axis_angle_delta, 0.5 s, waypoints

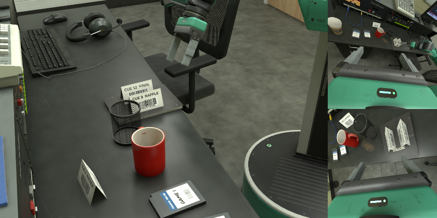R 423 -423 893, 55 -16 -82, -65 -70 -30, 109. L 536 29 1137, 32 -77 -55, -79 -54 29, 110. Camera 1355 3 1385, -75 -38 -54, -44 90 -4

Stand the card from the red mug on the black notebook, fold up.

right position: -0.1 0.0 0.8; rotation: 0.45 0.89 0.08 0.6; gripper: 11.0
left position: 0.0 0.0 0.0; rotation: -0.51 -0.85 -0.12 0.1
